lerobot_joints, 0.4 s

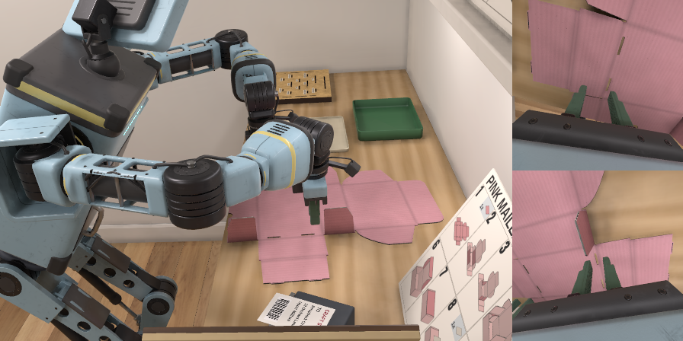R joints 123 27 -96 84 -83 80 -129, 577 -112 66, 0 13 -99, 9 -99 -13, 21. L joints 124 36 -98 114 89 -83 83, 456 130 51, 1 0 -100, 10 -100 0, 40. Torso joints 352. Base. Camera 577 -1160 764, -10 87 -48, 99 7 -8
{"right_j1.pos": 123.5, "right_j2.pos": 27.1, "right_j3.pos": -95.7, "right_j4.pos": 83.9, "right_j5.pos": -83.2, "right_j6.pos": 79.7, "right_j7.pos": -129.1, "right_grip.pos": 19, "left_j1.pos": 123.8, "left_j2.pos": 35.8, "left_j3.pos": -97.6, "left_j4.pos": 113.6, "left_j5.pos": 89.4, "left_j6.pos": -83.4, "left_j7.pos": 83.3, "left_grip.pos": 36, "t1.pos": 351.6, "forward.pos": 0.0, "left.pos": 0.0, "turn_left.pos": 0.0}

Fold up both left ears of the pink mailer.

{"right_j1.pos": 125.5, "right_j2.pos": 21.5, "right_j3.pos": -100.2, "right_j4.pos": 97.1, "right_j5.pos": -87.0, "right_j6.pos": 80.8, "right_j7.pos": -110.2, "right_grip.pos": 73, "left_j1.pos": 123.9, "left_j2.pos": 41.2, "left_j3.pos": -97.7, "left_j4.pos": 103.1, "left_j5.pos": 90.7, "left_j6.pos": -84.1, "left_j7.pos": 67.3, "left_grip.pos": 11, "t1.pos": 352.5, "forward.pos": 0.0, "left.pos": -0.1, "turn_left.pos": 0.0}
